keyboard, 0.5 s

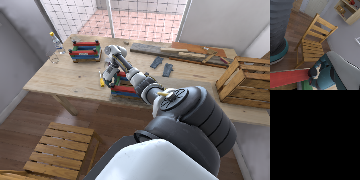R -154 634 507, 0 100 1, -70 1 -71, 16, tips 15 25 125, 15 69 126, 6 44 74, -10 40 66, -21 39 60. Base. Head -51 54. Camera 793, 0 81 59, 100 0 0

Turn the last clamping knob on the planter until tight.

> s1 e53 x16 thumb 1 12 -4 index 2 -15 -5 middle 0 0 -3 ring 0 0 -4 little 1 0 -3
